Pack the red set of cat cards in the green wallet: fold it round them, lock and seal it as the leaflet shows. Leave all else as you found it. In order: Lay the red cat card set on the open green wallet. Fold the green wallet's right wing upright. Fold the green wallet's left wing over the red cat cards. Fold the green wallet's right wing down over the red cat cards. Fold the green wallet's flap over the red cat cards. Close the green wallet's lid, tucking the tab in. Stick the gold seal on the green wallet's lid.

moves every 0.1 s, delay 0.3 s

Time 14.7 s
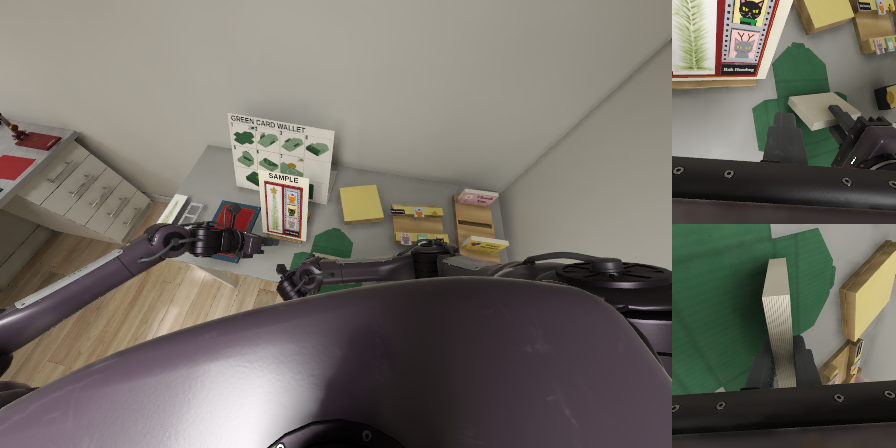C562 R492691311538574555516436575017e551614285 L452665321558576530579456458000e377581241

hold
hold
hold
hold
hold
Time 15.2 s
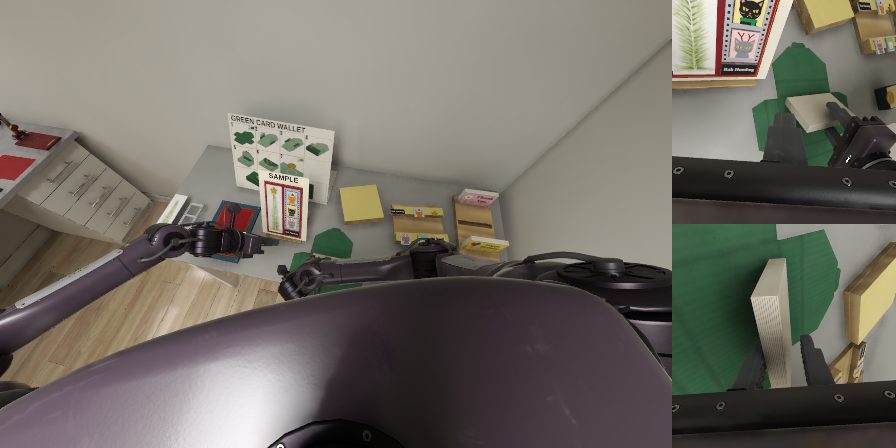C562 R492692311538574556516436575047e551614285 L452665321558576530579456458000e377581241

R501502496
R500506493
R499509490
R499509489
R499509489
R499509490
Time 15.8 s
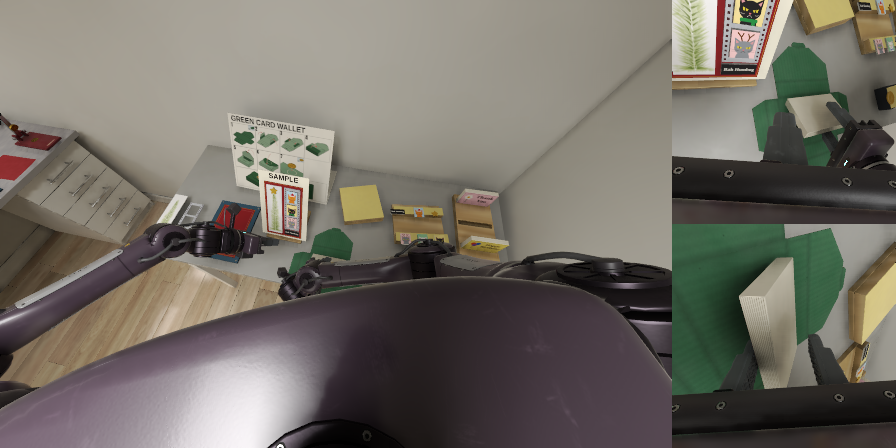C562 R491694309538574556516436575048e549614285 L452665321558576530579456458000e377581241

R498506489
R499502488
R499500488
R499499489
R499499490
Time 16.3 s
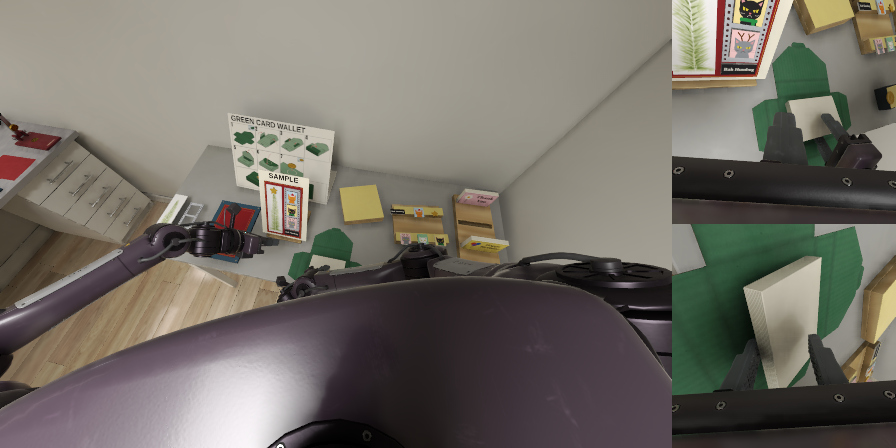C562 R490698303538574556516436575048e547615283 L452665321558576530579456458000e377581241

R499498491
R499491492
R500481494500500500488
R509477497495498501500 L514502498497499501500
R519478501487496503476e544501496 L531507496492498503500
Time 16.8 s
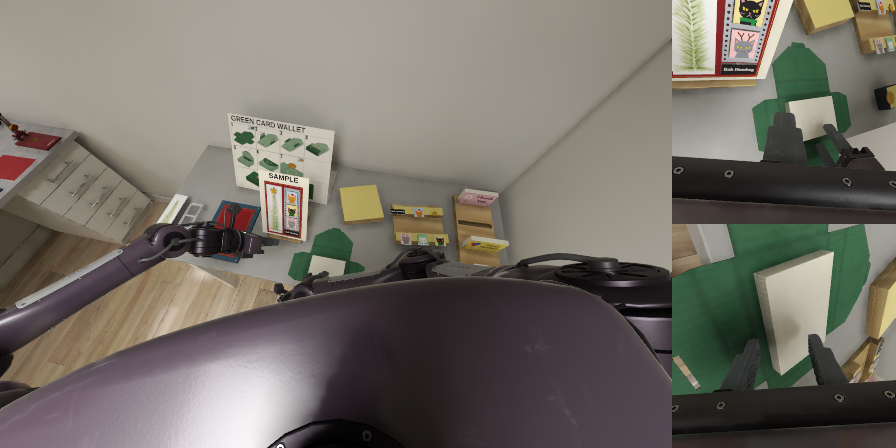C562 R489696298538574556516436575048e546616281 L452665321558576530579456458000e377581241

R529484506484495505500 L541518495489497505500
R536492508483494506478 L542529496489497505500
R537498508483493505500 L539536495489497504500
R536501507484493505488 L536539494490496505500
R535504507485493506500 L532542494490496505500
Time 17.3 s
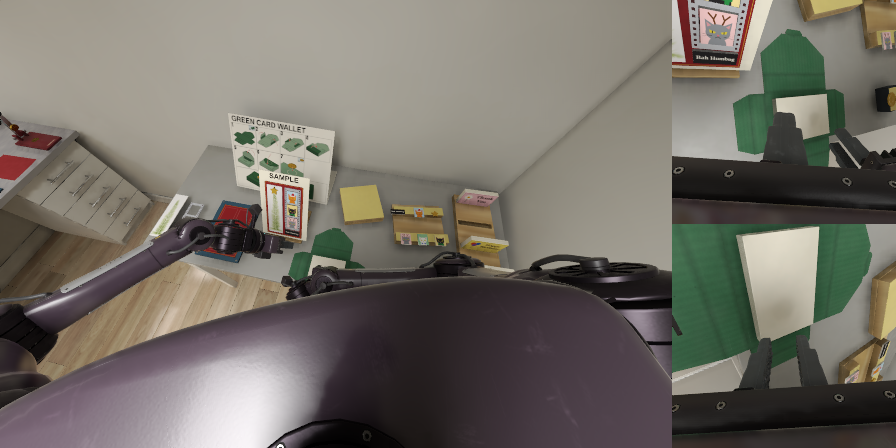C562 R500687299528587540513456589012e569616276 L467673320553582521583455468000e385590251

R535507507485492507500e521499468 L528544494490497505500
R535509507485492508500e512499479 L519535496493498504500
R535512507485493508500e510496495 L508521499
R530518505485493507500e511493509 L500513500
R524523503486493508500e513490520 L498509499
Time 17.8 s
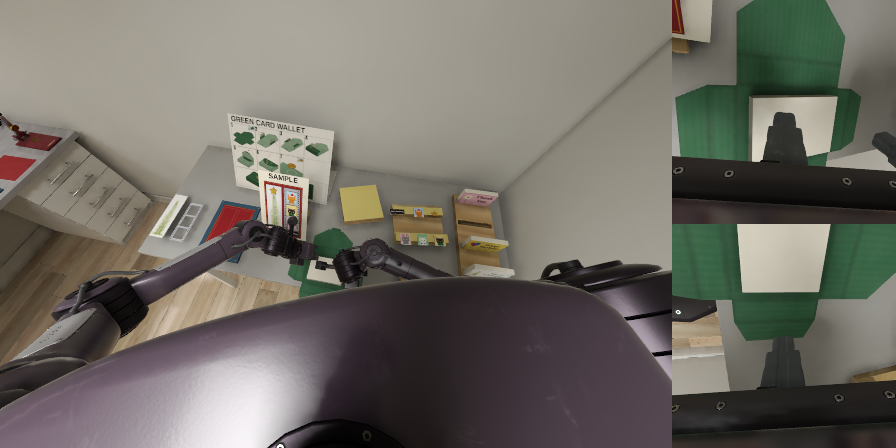C562 R519690304512598514503485599000e584615260 L483696318545589508588457481000e404602263

R514523502490495506500e510490522 L499506499
R504520501e503494518 L499506499
R498516500e499497512
R498511500e499498508
R499506501e500498507
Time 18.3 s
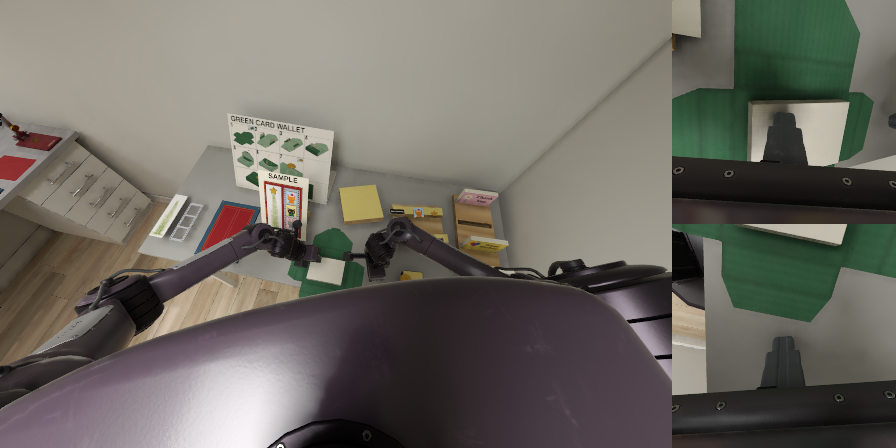C562 R529702306500600494493506600000e590610268 L483699318545589508589457481000e406603264

R499504500e500498506
Re500499504
hold
hold
R494500500
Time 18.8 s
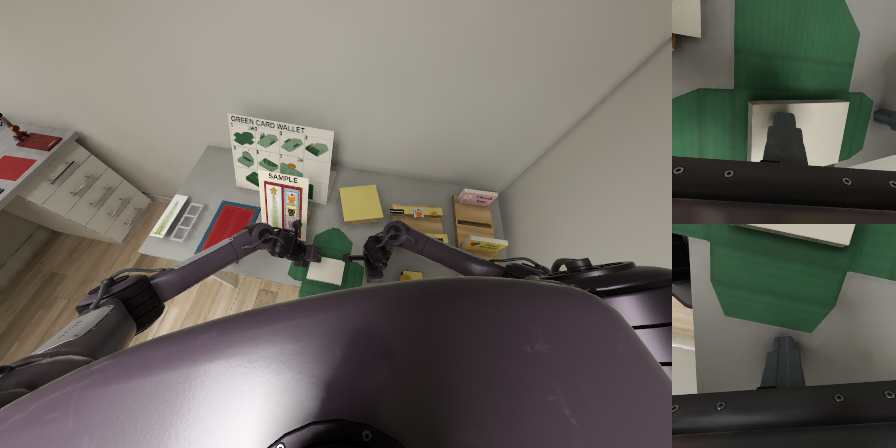C562 R529705306501600495493505600000e590609271 L483700318545589508588457481000e406603264

R488500501
R489500501
R493499501
L500506499
hold
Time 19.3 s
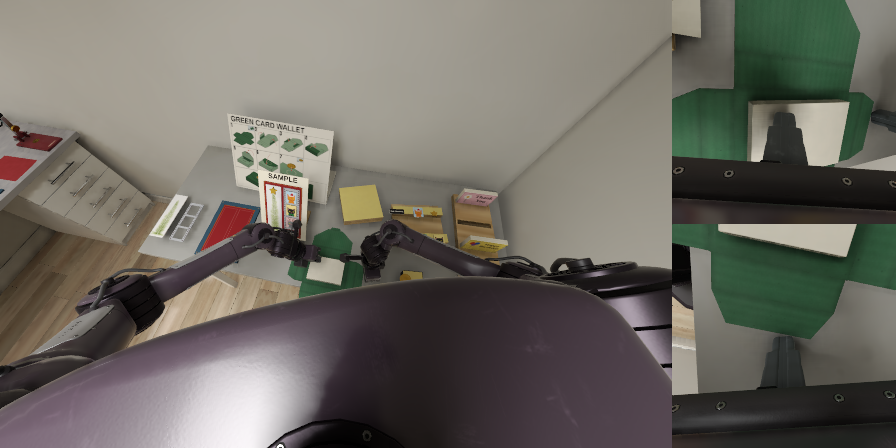C562 R526705306501600495493506600000e587610272 L483699318545589508589457481000e406603264

R495498500
hold
R495497500502500502500
R494497500505500502500e508495501
R494497501510500502500e516489503
R494497502515500503500e522484504
R494497501517500503500e521482506
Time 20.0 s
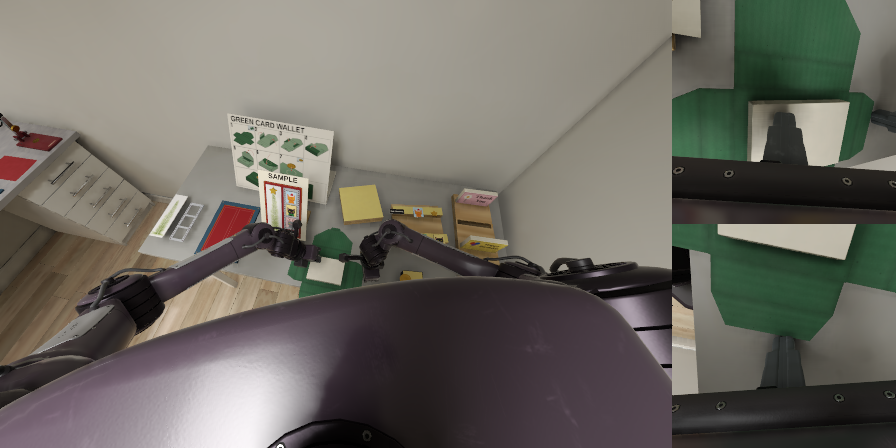C562 R526705306501600496493504600000e589609272 L483699318544589508589457481000e406603264

R493496500518500503500e516483510
R492495500518502503500e509486514
R492495500517504502500e501491518
R492494499517506502500e490495524
R491494499517508502500e479498530
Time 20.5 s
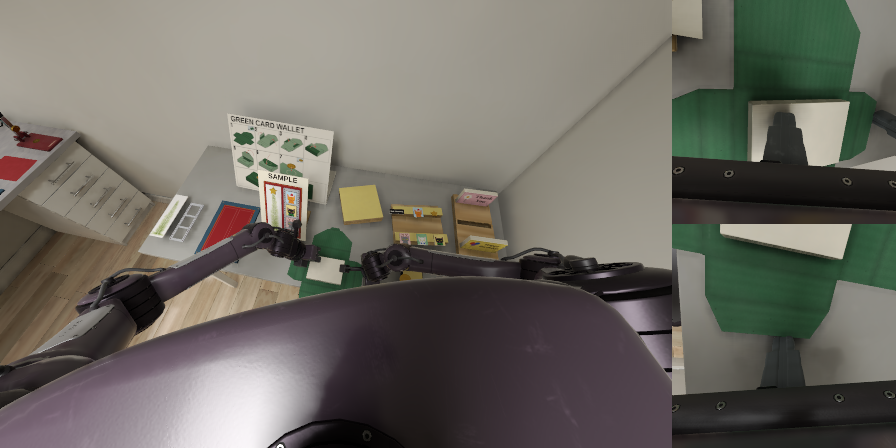C562 R526705307500597525494475597000e598601277 L482699319544589508589458481000e406603264

R492493499515509499500e468502533
R493492499514509495500e460505532
R493493500512510491500e458508523
R493494501509509488500e463511511
R493497501504505486500e474514498
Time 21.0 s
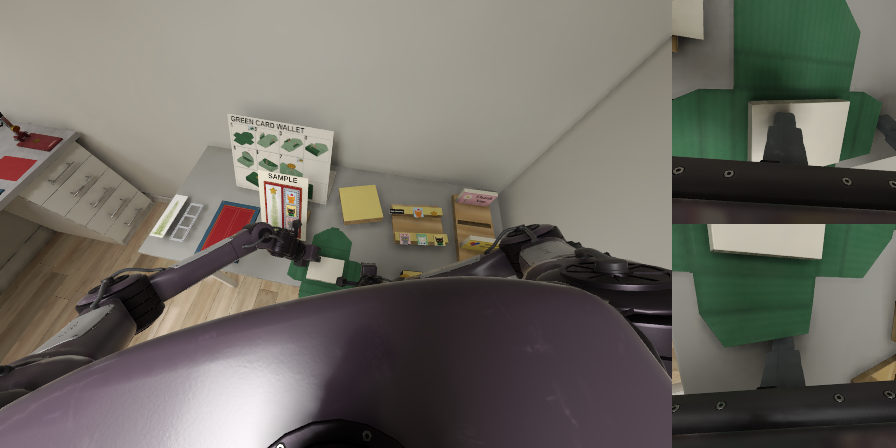C562 R524702307508584553506447584000e585600293 L482699319544589508589458481000e406603264

R494502500500502487500e485514490
R494505500499501497500e493506495
R494506500501500508500e499497504
R494506500503500514500e499491512
R494506500503500515500e497489515
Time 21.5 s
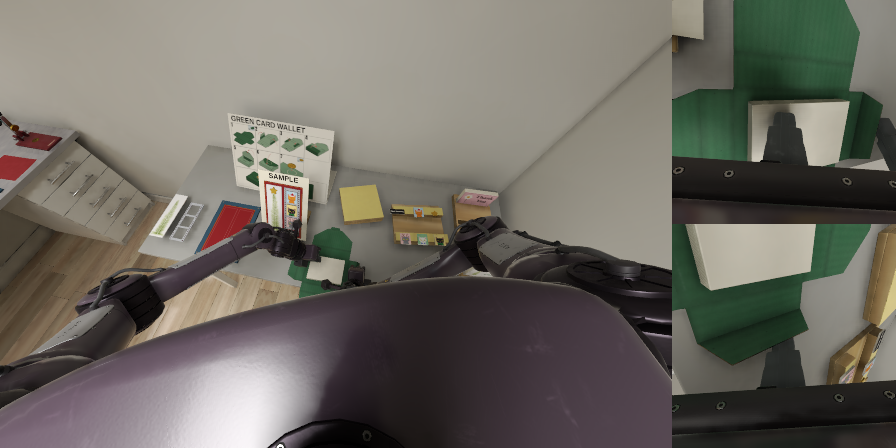C562 R522700307531574559502437578000e574605293 L483699319545589508589458481000e406603264

R495500501502500511500
R498496500501500506500
R498493500500500504500
R496491500
R494489501
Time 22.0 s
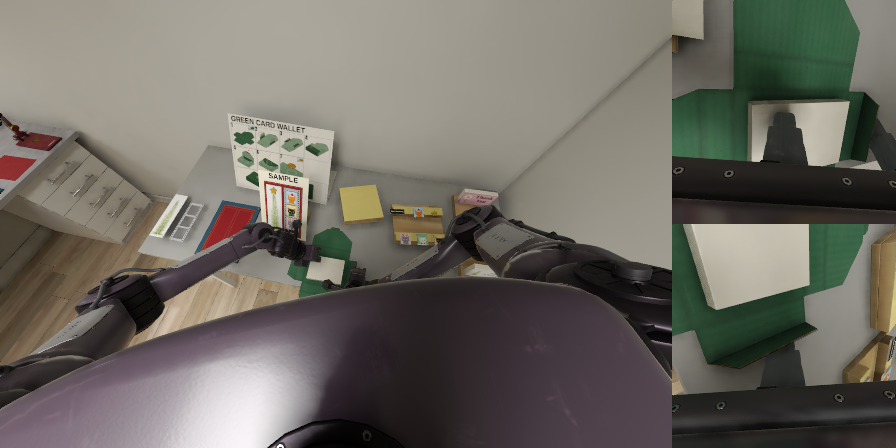C562 R519702308515576563516436575000e573601299 L483699318544589508589458481000e406603264

R491488502500499499500
R488490502
R487492502
R487496502
R489498502
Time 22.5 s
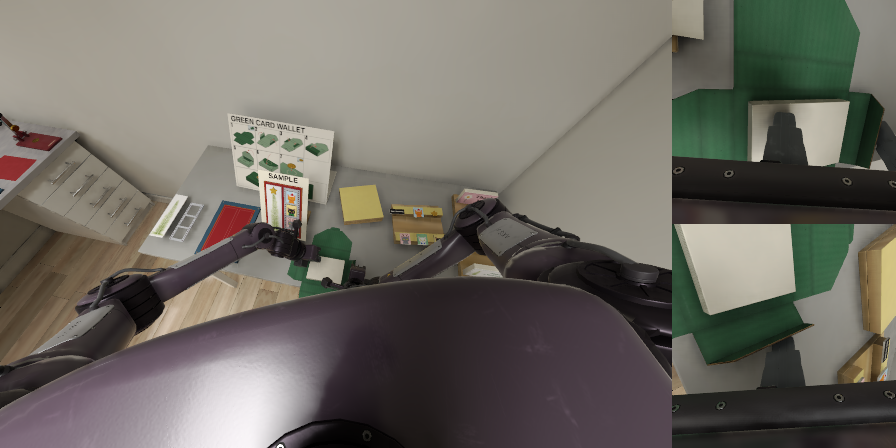C562 R516697308513577563516436575000e573599301 L483699319544589508589458481000e406603264

R495494501
R501488499 L501505498
R504483499496501501500 L501496498
R503481499493500503500 L499487497500500501500
R494488502496499508500 L488479498499502507500
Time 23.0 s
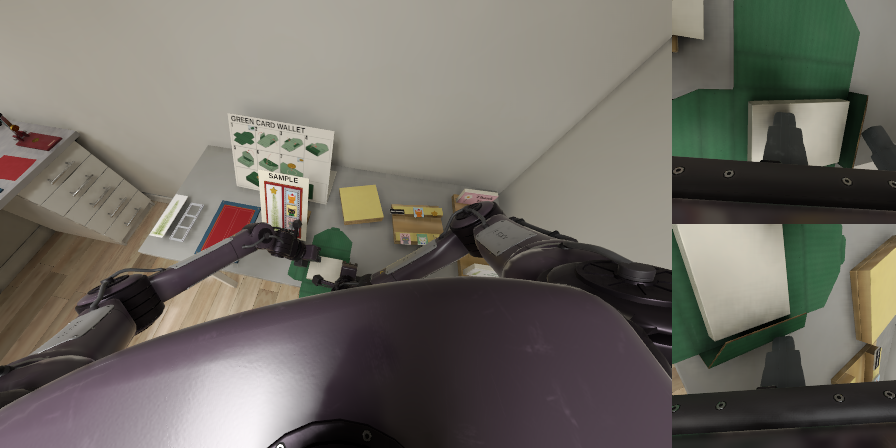C562 R511694309513577563516436575000e573599301 L483699318545589508589457481000e406603264

R483498504499499514500 L473479497498504513500
R477506506500499517500e499497504 L463487497498505515500
R476510507499499517500e497500502 L458497497497505516500
R478513506499499517500e497500501 L458503497496505516500
R482514504499499516500 L460508496496505515500
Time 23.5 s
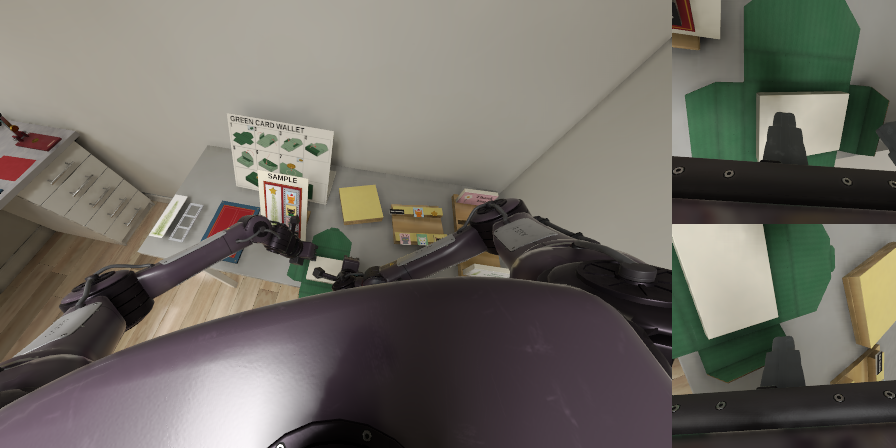C562 R506688310500582557525444579000e579596300 L475692317533594505593469479000e401597266

R491514501499499510500 L464516496496505515500
R498513499 L471522497496505515500
R500512499 L484522498498503509500
R501510499 L497519498
R500506498 L502514498
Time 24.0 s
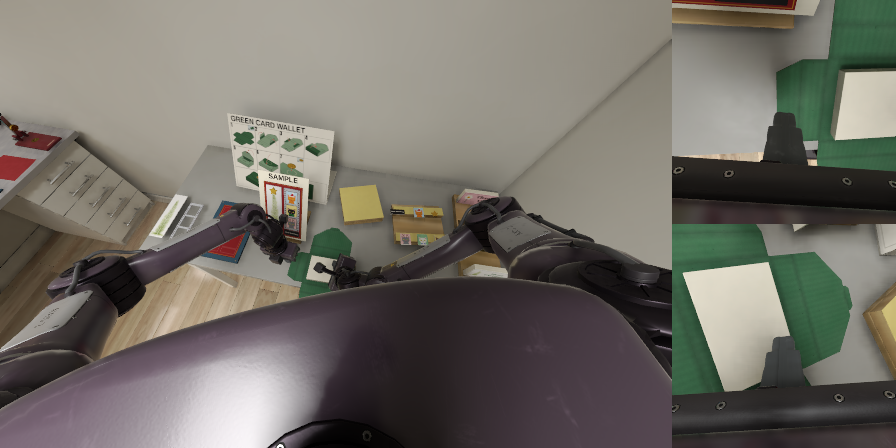C562 R498696313479580556536454581000e578598299 L453697316504600496596495471000e404595271

R500504498 L502509499500500500500
R500505498 L501506499
R500505498499500500500 L500504499
L500503499
hold
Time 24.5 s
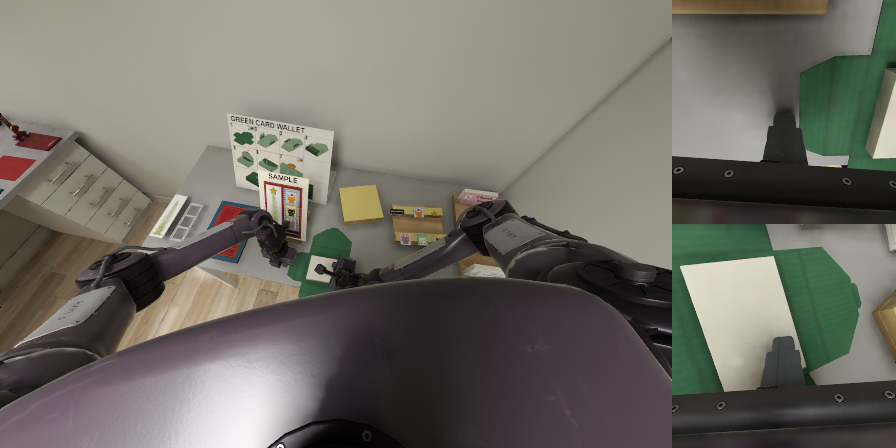C562 R497699314479580556537453580000e576599299 L451705316499600495595500469000e408597273

hold
L503503497
L506502496500499500500
L507502495
L507502495
L505501496
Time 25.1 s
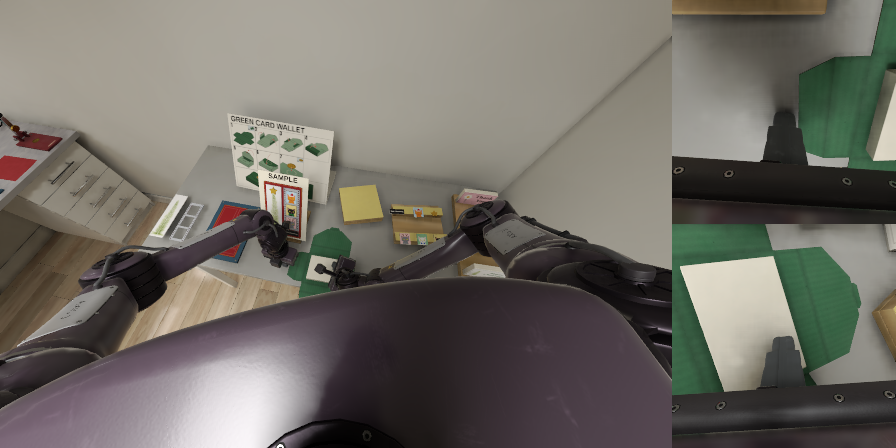C562 R497699314479580556537453580000e576599300 L451705316498600495595501470000e408597273

L504501497499500499500
L504500497
hold
L503500497501500499500
L503499497504500498500
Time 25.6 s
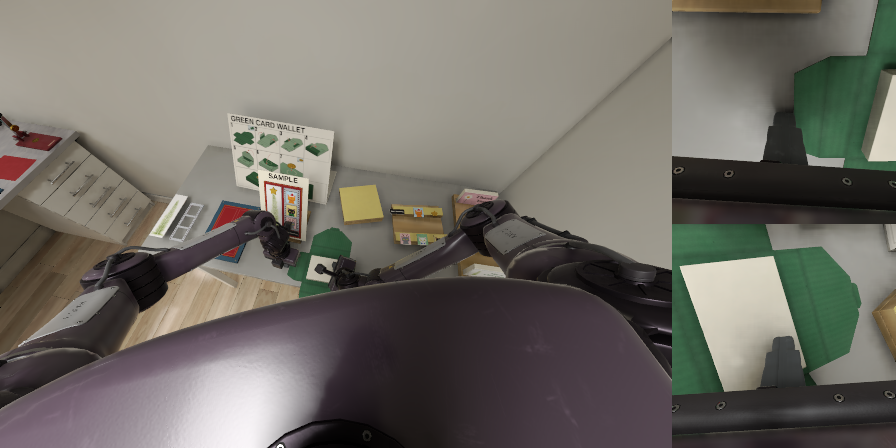C562 R497699314479580556537453580000e576599299 L452705315498600495596501470000e409598273

L503499497509501496500
L503499498514501494500
L504498498516500494500
L504497498516500494500
L505497498516500494500
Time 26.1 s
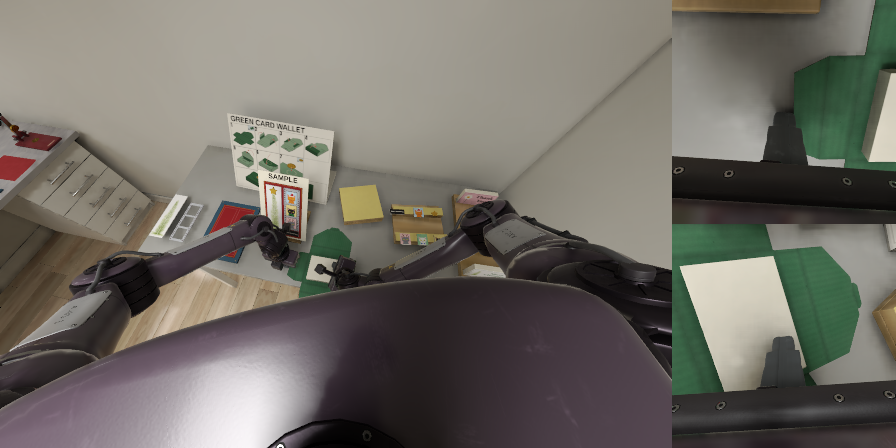C562 R497699313479580556537453580000e576599299 L452705315501600506596501470000e401597266

L505496498516499494500
L506495498516498494500
L506495498516498495500
L506493498516498497500
L507492498516497500500
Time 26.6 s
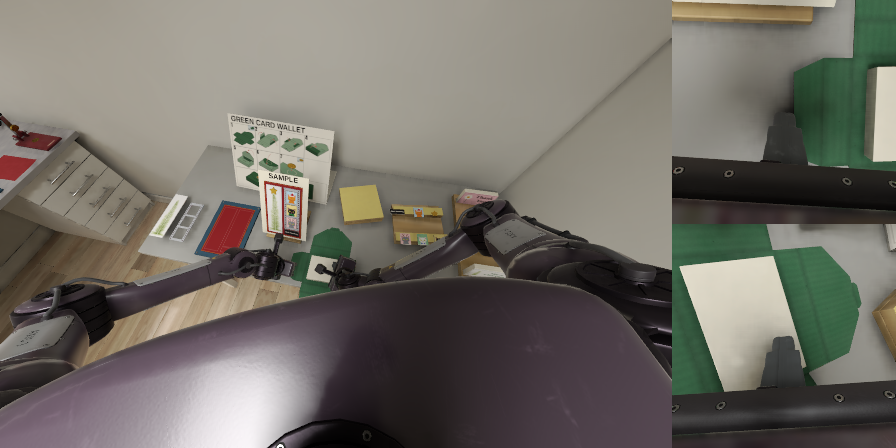C562 R498699314479580556537453580000e577599299 L453704315509593536596501473000e391595255

L509492497514497504500
L510494497512498508500
L511498496508499511500
L511502496504500512500
L510505496500501502500
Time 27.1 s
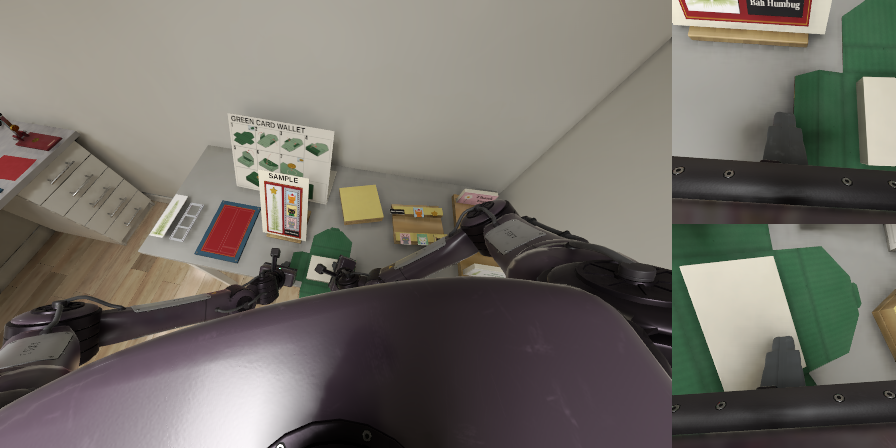C562 R498699314479580556537453580000e577599300 L454701315504578562597511480000e393599253

L512508496498502491500
L514508495497502485500
L518506495496502483500
L512501498497500487500
L507496499498500493500
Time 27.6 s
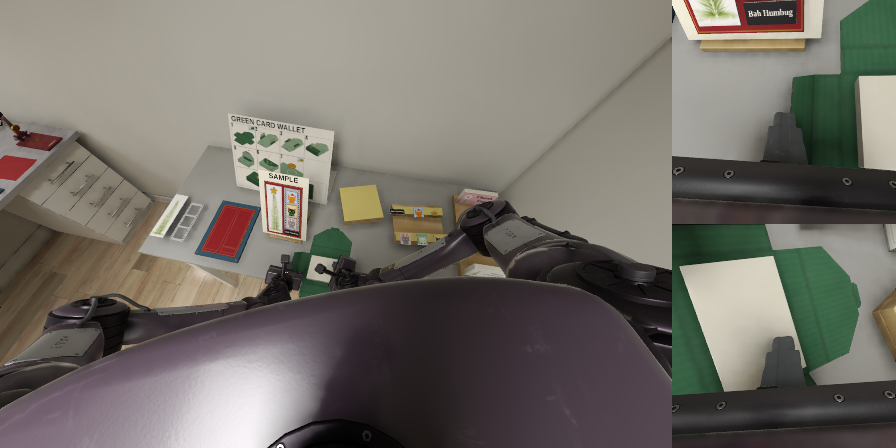C562 R498699314479580556537453580000e577599300 L456702315499575566597517482000e396601253

L507492498499501496500
L508490498500501497500
L509490498
L510489498500500501500
L512490497
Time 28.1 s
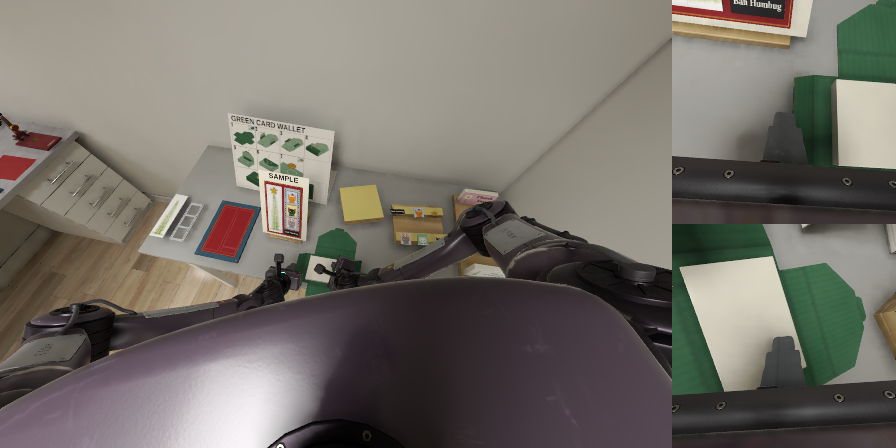C562 R497699314478580556537454581000e577599300 L460701314513577563598500481000e393599251

L513492497
L513496497
L513498497
L509496498
L504494499
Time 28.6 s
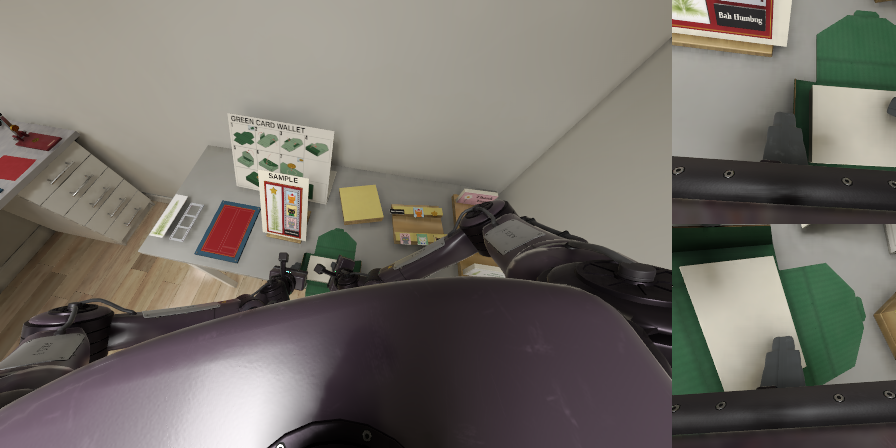C562 R497699314478580556537454581000e576599300 L466696312512577563598500481000e394600252

L502497500
R504502499500500499522 L504502499
R504491499 L504505499
R504478499500500499540 L503506499
R501468500500500500540
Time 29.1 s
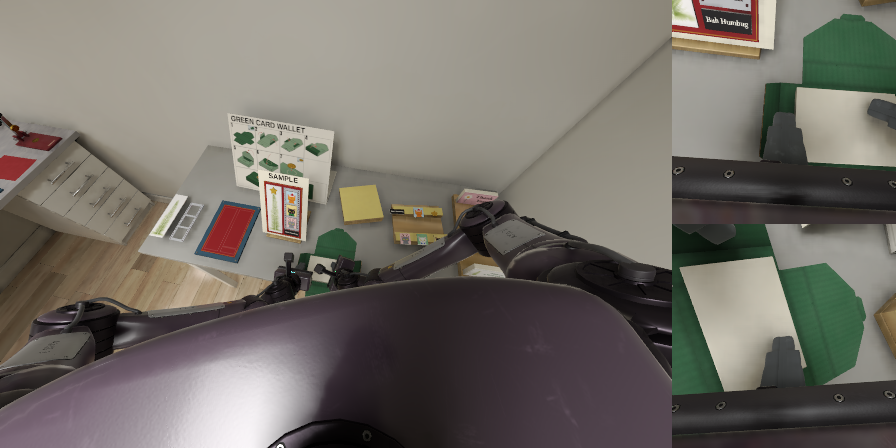C562 R497699314478580556537454581000e576599300 L469695312513577563598500481000e395601252

R501468499499501500540
R501479499498506503534
R501490500497512507531 L500500499
R503496500496515508500
R503497500496515509513
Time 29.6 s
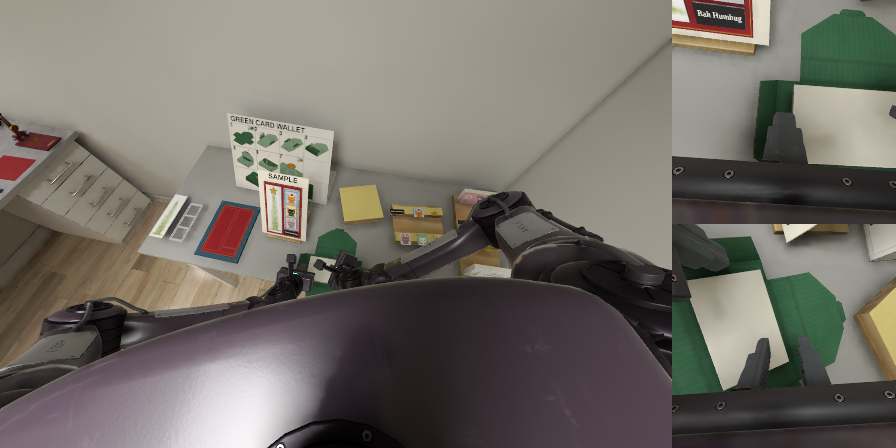C562 R497686313479581555539455581042e582593301 L470697311512577563598500481000e396602252

R504498499497515509500
R504498499497515508511
R504498500496515508500
R504498501496515509511
R504499500497514509500
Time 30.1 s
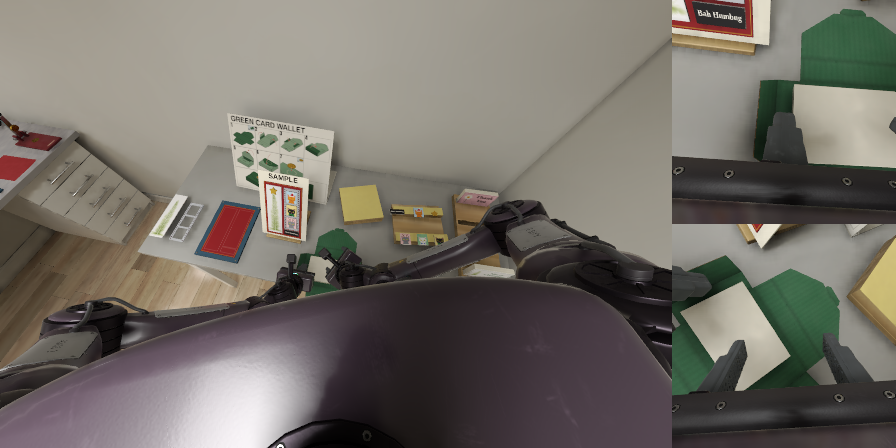C562 R499684314481581555566469568084e586596296 L470697311512577563598500481000e396602252

R504499500497514508511
R504498500497515508500
R505499500497515508500
R505499500497515508500
R504499500497515509500
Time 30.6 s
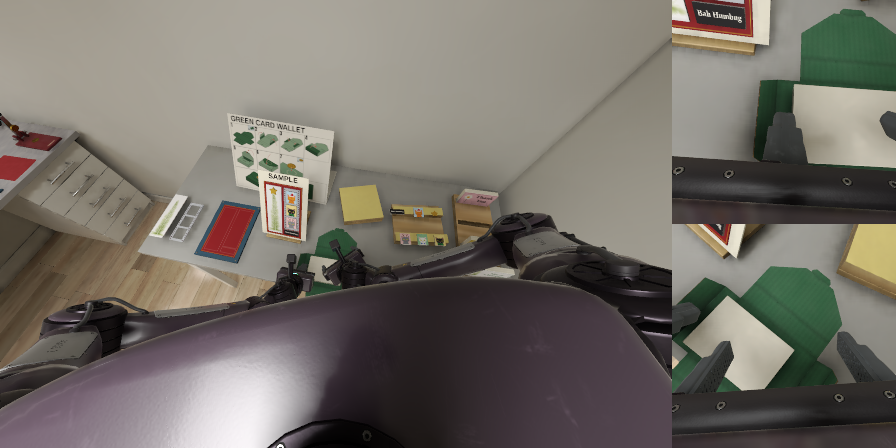C562 R501683314484582554587486548110e590599290 L470697311512577563598500481000e396602252

R504499500497515509500
R504499500497515508500
R504499500498515508500e503506487
R505500500498515508500
R505501500497515508500
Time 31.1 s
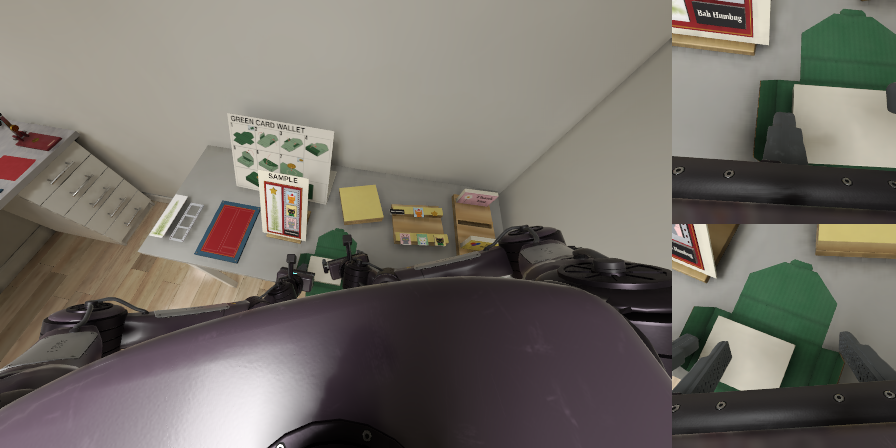C562 R504683315486583554598503521110e593601284 L470697311512577563598500481000e396602252

R504501500497515508500
R504501500498515508500
R503501500498514507500
R501501499499508505500
hold
